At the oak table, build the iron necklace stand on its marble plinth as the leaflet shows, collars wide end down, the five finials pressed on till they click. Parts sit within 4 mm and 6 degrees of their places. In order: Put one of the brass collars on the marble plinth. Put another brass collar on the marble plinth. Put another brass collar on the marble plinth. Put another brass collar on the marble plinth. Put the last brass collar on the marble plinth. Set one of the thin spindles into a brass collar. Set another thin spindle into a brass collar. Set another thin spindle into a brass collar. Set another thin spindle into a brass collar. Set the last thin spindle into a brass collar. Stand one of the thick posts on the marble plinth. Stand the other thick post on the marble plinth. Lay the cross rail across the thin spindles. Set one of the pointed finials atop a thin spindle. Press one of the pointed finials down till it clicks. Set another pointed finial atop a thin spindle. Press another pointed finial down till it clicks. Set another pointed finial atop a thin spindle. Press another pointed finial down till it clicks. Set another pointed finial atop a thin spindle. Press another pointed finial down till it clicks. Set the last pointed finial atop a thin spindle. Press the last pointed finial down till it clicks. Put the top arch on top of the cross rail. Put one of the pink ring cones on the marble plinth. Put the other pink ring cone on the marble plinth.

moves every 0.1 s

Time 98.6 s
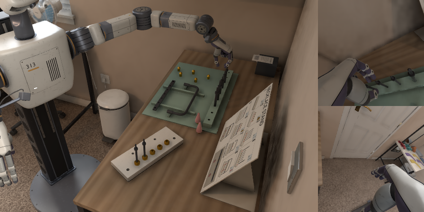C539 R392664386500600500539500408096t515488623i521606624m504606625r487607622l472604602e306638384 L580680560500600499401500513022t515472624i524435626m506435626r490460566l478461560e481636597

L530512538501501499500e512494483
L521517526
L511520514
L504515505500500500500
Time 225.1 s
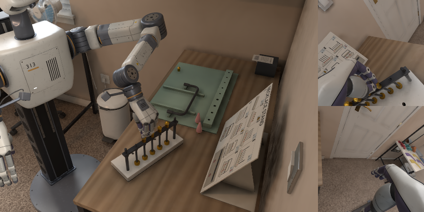C539 R392664386500600500539500408096t515488623i521606624m504606625r487607622l472604602e306638384 L486684439500600500433501574000t515458624i523448625m506449625r490460565l479460558e496622536

L500511500r500500497l500500497
L500514501r500500497
L500514501t501494498l500500498
L500514501r500499498l500500498
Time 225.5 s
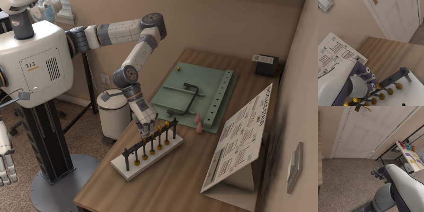C539 R392664386500600500539500408096t515488623i521606624m504606625r487607622l472604602e306638384 L486684439501600498433502574000t515458625i523448625m506451625r490460561l479460556e496623536

L501514501502500501500
hold
Lr499499499l500499499
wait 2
L501504502
L501493504r500499499
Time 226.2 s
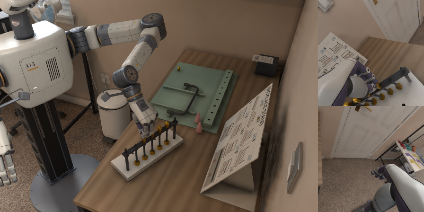C539 R392664386500600500539500408096t515488623i521606624m504606625r487607622l472604602e306638384 L486684439501600499433501574000t515458625i523448625m506451625r490459560l478459554e496623536

L504481512502501501500t500499499i500498500m500498499r500500501l501500501e499488516
L506472524500503500500t500509500i501490500m500489500r500500503l501502503
L509480541500504500500t499515500i502486501m500489499r500500504l500500503
L512496553500505500500t499515500i500487500m500485500r500500504l500500503
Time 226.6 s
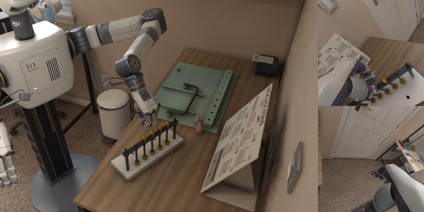C539 R392664386500600500539500408096t515488623i521606624m504606625r487607622l472604602e306638384 L488677447500600500435500576009t515465624i524440625m506442625r490459562l479460556e496620547

L515508558500506500500t500509500r500500502l500500502
L516511559500506500500r500500502e490517568
L515511559501506500500l500500501e485519567
L514510559501506500500r500501501l501500501e479519567
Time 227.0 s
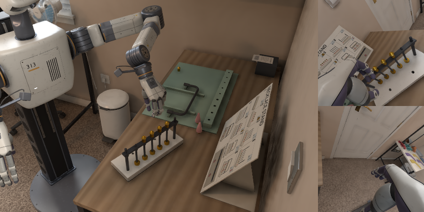C539 R392664386500600500539500408096t515488623i521606624m504606625r487607622l472604602e306638384 L494680470501600500441500581026t515474624i523433625m506433625r490459565l478460559e493627572

L514510560500506501500r500501501
L514510559500506501500
L515510559500506500500
L515510559501506500500l500501500
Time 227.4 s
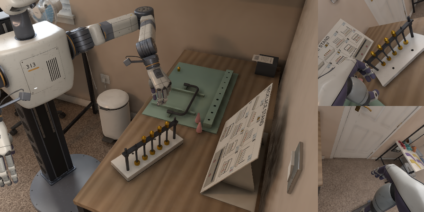C539 R392664386500600500539500408096t515488623i521606624m504606625r487607622l472604602e306638384 L500684493500600500448500585026t515474624i523432625m506432625r490460566l479460559e481636597

L515511560501506500500
L515511560501506500500
L515510559500506500500
L515510559500506500500e457523529
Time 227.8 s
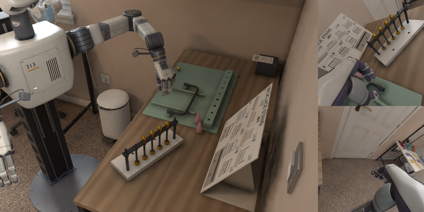C539 R392664386500600500539500408096t515488623i521606624m504606625r487607622l472604602e306638384 L505688515500600500455500589026t515474624i523432625m506432625r490460566l479461559e464646613

L515510559500506500500e460522523
L515510559501507500500e463521519
L515510560501507500500
L515510559501506500500
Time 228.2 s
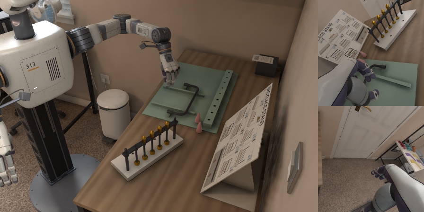C539 R392664386500600500539500408096t515488623i521606624m504606625r487607622l472604602e306638384 L511692538500600500462500593026t515474624i523432625m506432625r490460566l479461559e450654621

L515511560500506500500
L515511560500506500500e480512506
L515510559500506500500e487510503
L515510558501506500500e491507502
